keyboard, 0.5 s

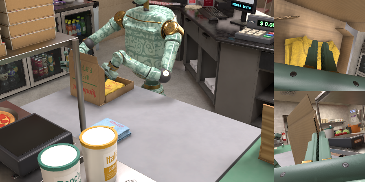R -435 752 1987, 20 -43 -88, -98 -5 -20, 2. L -236 853 1910, -60 80 0, -65 -49 58, 9. Base. Camera 1810, -1 43 90, 100 1 0

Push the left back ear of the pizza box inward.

R> r1 x1 L> a38 f58 w19 k7 q3 l7 x9
